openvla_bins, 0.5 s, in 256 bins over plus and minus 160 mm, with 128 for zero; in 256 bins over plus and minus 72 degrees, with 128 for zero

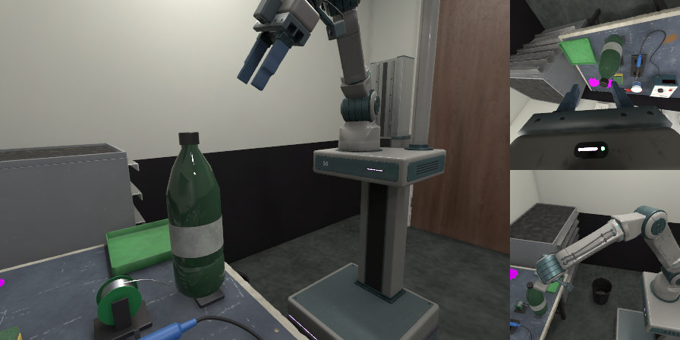R -5 -154 411, -53 82 21, 37 44 -82, 60. Camera 1028, -4 -98 -18

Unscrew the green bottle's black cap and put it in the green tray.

93 149 112 113 162 128 138
